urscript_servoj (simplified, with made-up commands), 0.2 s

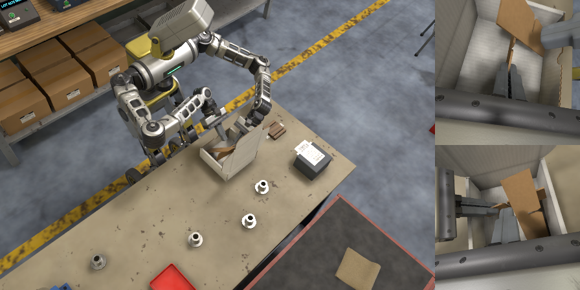R joints 96 18 -93 120 -130 96 102, 448 -16 108, 71 -2 -71, -3 -100 0, 0. L joints 70 35 -69 90 -77 65 -45, 487 21 55, 0 -70 -71, -100 1 -1, 2. Torso joints 342. Base. Camera 1026 -787 1429, -35 45 -82, 71 70 8
right: servoj([1.6749, 0.3223, -1.6318, 2.0953, -2.2670, 1.6765, 1.7796])
right: rq_move(255)
left: servoj([1.2275, 0.6060, -1.2123, 1.5657, -1.3376, 1.1275, -0.7797])
left: rq_move(251)
set_torso([0.342])
set_base([0.000, 0.000, 0.0000])

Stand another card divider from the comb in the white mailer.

right: servoj([1.6995, 0.3421, -1.5844, 2.1325, -2.2218, 1.6825, 1.7649])
right: rq_move(220)
left: servoj([1.2278, 0.6069, -1.2121, 1.5646, -1.3377, 1.1289, -0.7813])
left: rq_move(255)
set_base([0.000, 0.000, -0.0002])
